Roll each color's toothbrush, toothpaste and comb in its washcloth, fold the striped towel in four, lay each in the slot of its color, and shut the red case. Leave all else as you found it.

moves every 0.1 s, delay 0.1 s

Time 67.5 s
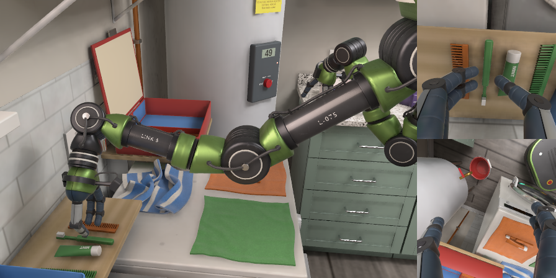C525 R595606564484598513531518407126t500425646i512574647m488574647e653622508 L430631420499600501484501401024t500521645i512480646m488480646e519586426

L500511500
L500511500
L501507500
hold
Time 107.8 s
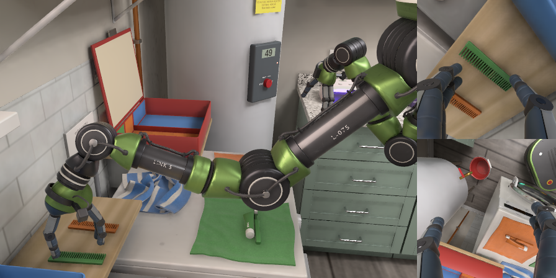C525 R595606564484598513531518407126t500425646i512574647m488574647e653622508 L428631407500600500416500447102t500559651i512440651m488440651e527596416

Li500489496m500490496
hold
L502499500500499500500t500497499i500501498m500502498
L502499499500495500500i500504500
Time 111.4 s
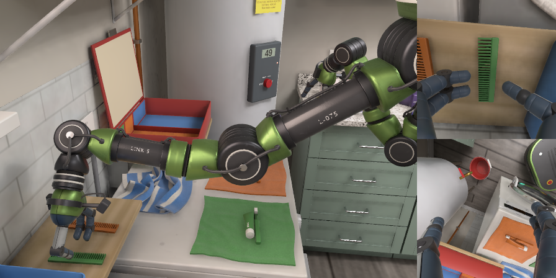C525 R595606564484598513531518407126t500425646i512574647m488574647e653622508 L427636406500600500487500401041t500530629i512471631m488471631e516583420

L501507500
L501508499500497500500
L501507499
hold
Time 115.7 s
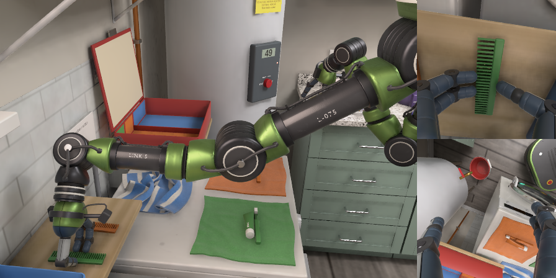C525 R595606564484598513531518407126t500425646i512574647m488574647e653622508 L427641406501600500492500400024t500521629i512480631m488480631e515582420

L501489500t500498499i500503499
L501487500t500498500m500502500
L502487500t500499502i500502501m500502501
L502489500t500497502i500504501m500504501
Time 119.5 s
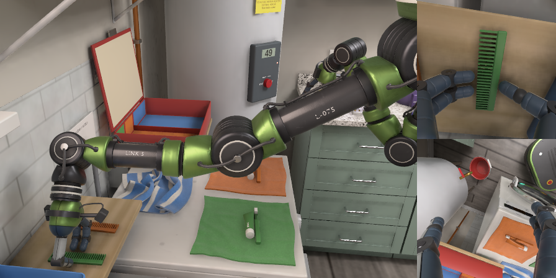C525 R595606564484598513531518407126t500425646i512574647m488574647e653622508 L425641406500600500492500400029t500524630i512477631m488477631e513579420

Lt500497499i500502499m500502499
Lt500498500i500502500m500502500
Lt500499499i500502499
Lt500498499i500502499m500502499
hold
Lt500497499i500502499m500502499
Li500502500
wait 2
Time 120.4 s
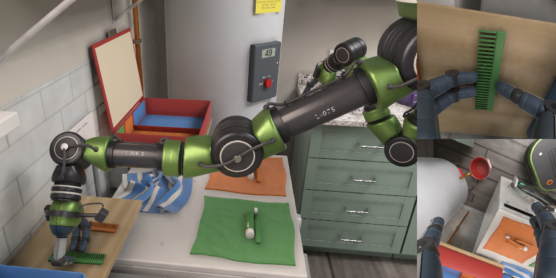C525 R595606564484598513531518407126t500425646i512574647m488574647e653622508 L425641406500600500492500400022t500520628i512481630m488481630e513579420

Lm500502500
hold
Li500502500
L503500500t500498500
L506500499
L509500499500499500500
L512500498
L513500498500498500500m500502500
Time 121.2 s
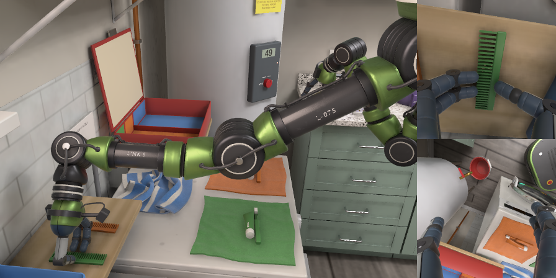C525 R595606564484598513531518407126t500425646i512574647m488574647e653622508 L427641406500600500492500400020t500518628i512481630m488481630e515582420

L513500498
L512500499
L512501499500499500500
L512500499
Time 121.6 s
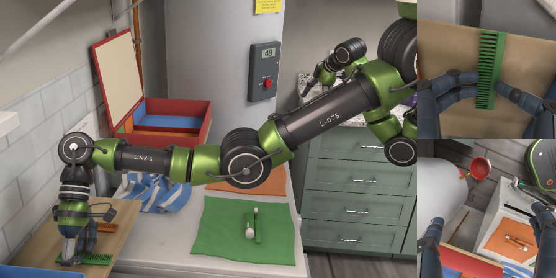C525 R595606564484598513531518407126t500425646i512574647m488574647e653622508 L430641406499600500494500400020t500518628i512481630m488481631e519587419

L513500499
L513500498500499500500
L513501498500498500500
L513500499
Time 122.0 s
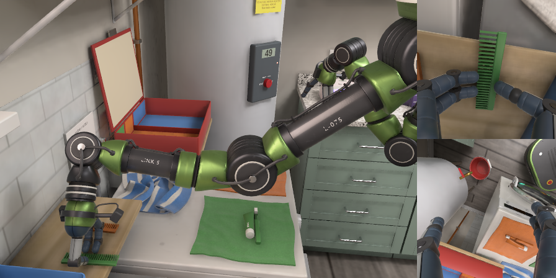C525 R595606564484598513531518407126t500425646i512574647m488574647e653622508 L434641405499600500495500400020t500519628i512482630m488482631e522591419

L512500499
L512500499501499499500
L512500499
L511501499500498500500
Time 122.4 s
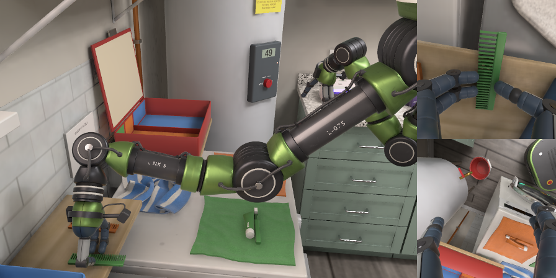C525 R595606564484598513531518407126t500425646i512574647m488574647e653622508 L438641405500600500496500400020t500519628i512482630m488482631e525594419

L508501499500499500500
hold
hold
hold
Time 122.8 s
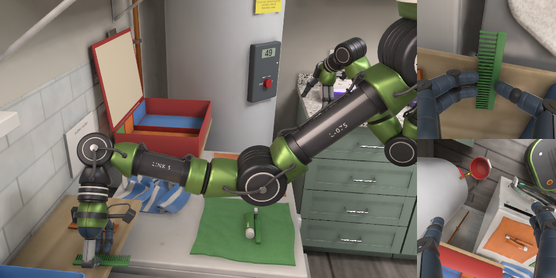C525 R595606564484598513531518407126t500425646i512574647m488574647e653622508 L440641405500600500497500400020t500518628i512482630m488482631e526595419

L501499500
Li500501500m500501500
Lt500501500i500499500m500499500
Lt500503500i500497500m500497500
Lt500504500i500496500m500496500
hold
Lt500502500
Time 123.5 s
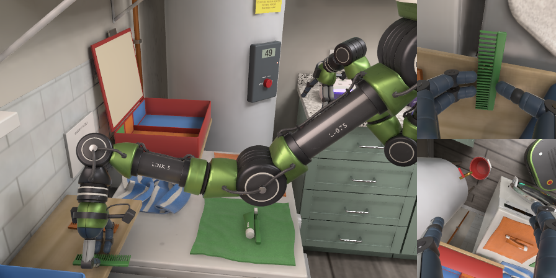C525 R595606564484598513531518407126t500425646i512574647m488574647e653622508 L439641405500600500497500400027t500522628i512478631m488478631e526595419

Lm500499500
Lt500506501i500494500m500494500
L502498500t500506501
Lt500505501
L502498500
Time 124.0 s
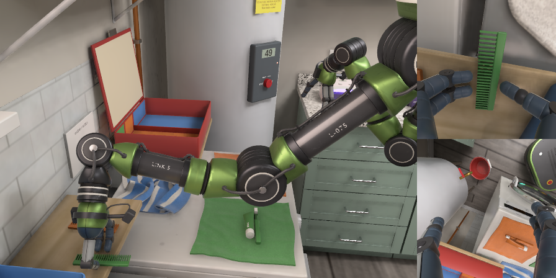C525 R595606564484598513531518407126t500425646i512574647m488574647e653622508 L440641405500600500497500400039t500528629i512472631m488472631e526595419

L502498500
Lt500501500
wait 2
L511498500
L519498499
L526499499
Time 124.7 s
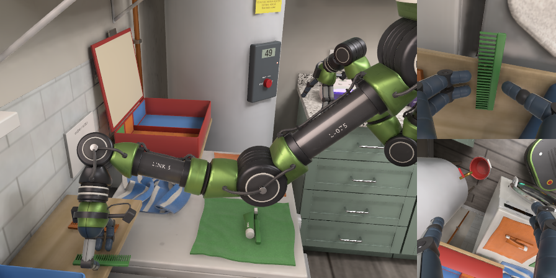C525 R595606564484598513531518407126t500425646i512574647m488574647e653622508 L441641405500600500497500400040t500529629i512472631m488472631e528598419

L525498499
L522498499
L519499499
L514499499
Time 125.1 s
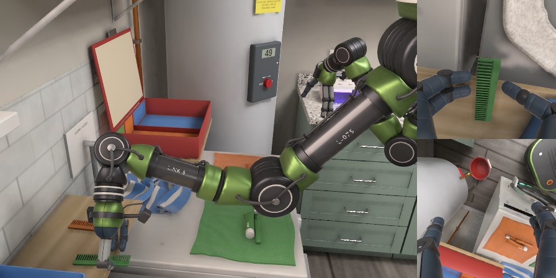C525 R595606564484598513531518407126t500425646i512574647m488574647e653622508 L449640404499600500497500400040t500529629i512472631m488472631e535604418

L510499499
L507500500
L504501500499500500500
L502502500
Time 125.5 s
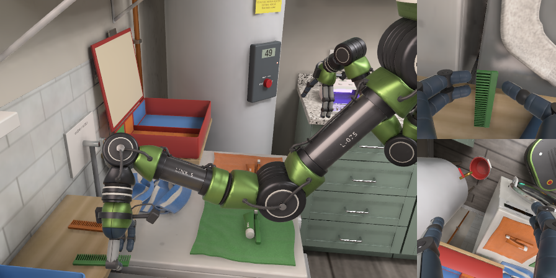C525 R595606564484598513531518407126t500425646i512574647m488574647e653622508 L452641404500600500497500400040t500529629i512472631m488472631e537605418

L501502500
L502504500
L502504500
L502503500
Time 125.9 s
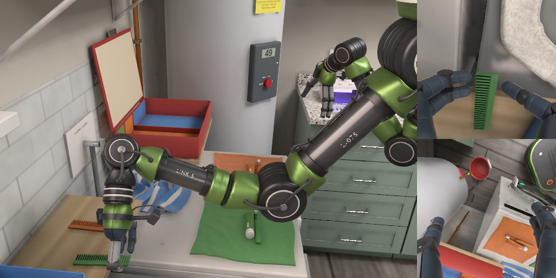C525 R595606564484598513531518407126t500425646i512574647m488574647e653622508 L452642404500600499497499400040t500529629i512472631m488472631e537605418

hold
hold
hold
Lt500496500i500504500m500504500
Lt500488500i500512500m500512500
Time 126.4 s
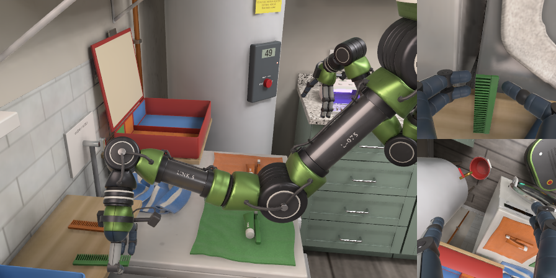C525 R595606564484598513531518407126t500425646i512574647m488574647e653622508 L452643404500600499497499400039t500528629i512473631m488473631e538606418

Lt500488500i500512500m500512500
Lt500499500i500501500m500501500
Lt500499498i500500498m500500498
Lt500496496i500502497m500502497
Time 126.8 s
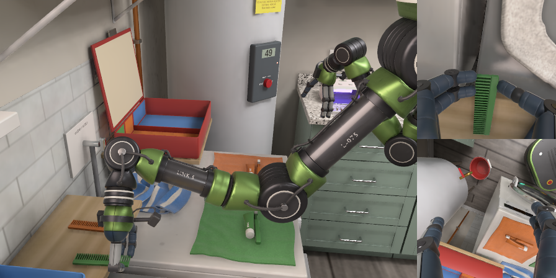C525 R595606564484598513531518407126t500425646i512574647m488574647e653622508 L452643404500600499497499400028t500523630i512478631m488478631e538606418

hold
Lt500495498i500504499m500504499
Lt500496499
hold
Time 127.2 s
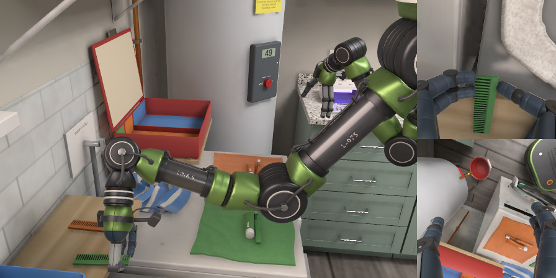C525 R595606564484598513531518407126t500425646i512574647m488574647e653622508 L452643404500600499497499400026t500522629i512479630m488479630e538606418

hold
L501495500
L502492500
L502489500501501501500
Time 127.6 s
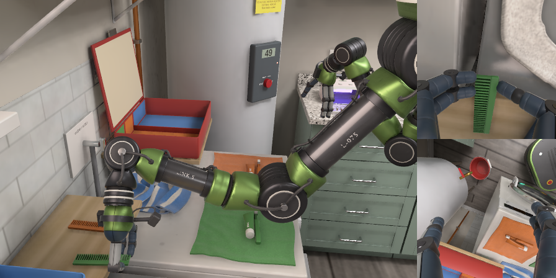C525 R595606564484598513531518407126t500425646i512574647m488574647e653622508 L452642404500600499497499400026t500522629i512479630m488479630e537605418

L503489500
L503489500
L503489500500500501500
L503490500500501501500
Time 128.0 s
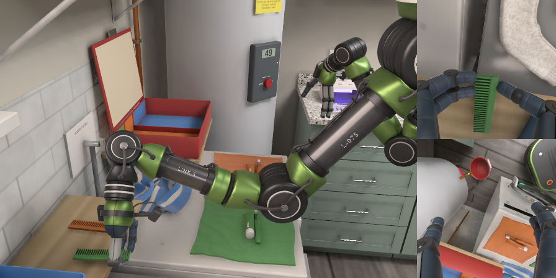C525 R595606564484598513531518407126t500425646i512574647m488574647e653622508 L453638404499600500497500400026t500522629i512479630m488479630e538606418

L504491500
L504493500500501501500
L504494500500501502500
L505495500500502502500
